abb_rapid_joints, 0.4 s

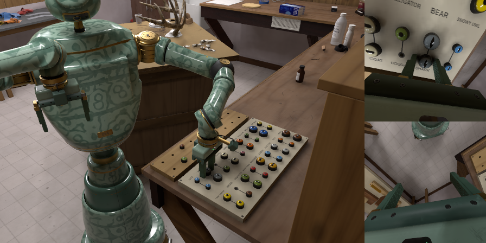R joints 115 38 -85 127 -105 116 -128, 324 -127 236, 0 0 -100, 0 100 0, 110. L joints 78 47 -83 94 -134 102 40, 494 260 12, 0 0 -100, 42 -91 0, 39. Torso joints 380. Base. Camera 1139 -138 699, -76 36 -54, 45 89 -3
T_ROB_R: MoveAbsJ [115.1,38.5,-85.0,127.0,-105.3,115.5,-128.4], vmax, fine, tool0;
T_ROB_R: g_MoveTo 110.0;
T_ROB_L: MoveAbsJ [77.7,46.9,-83.2,93.7,-133.7,102.1,39.6], vmax, fine, tool0;
T_ROB_L: g_MoveTo 39.1;
Set_torso [379.7];
Set_base [0.0,0.0,0.0];

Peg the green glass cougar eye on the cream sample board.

T_ROB_L: MoveAbsJ [80.2,48.2,-83.0,97.5,-133.3,105.3,40.2], vmax, fine, tool0;
Set_base [0.1,-0.1,0.0];
